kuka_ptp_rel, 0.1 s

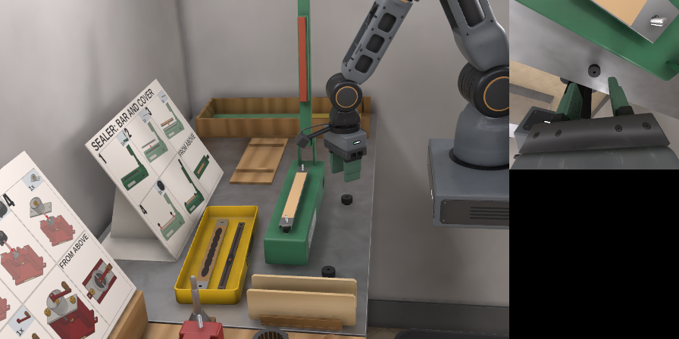R joints -15 16 134 0 30 -22, 370 81 936, 0 0 -100, 60 -80 0, 44. Torso joints 542. Base. Camera 271 1387 1559, 21 -88 -42, -98 -20 -8

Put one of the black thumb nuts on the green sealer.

PTP_REL {A1 0.09, A2 1.40, A3 0.15, A4 0.02, A5 -1.56, A6 -0.11}
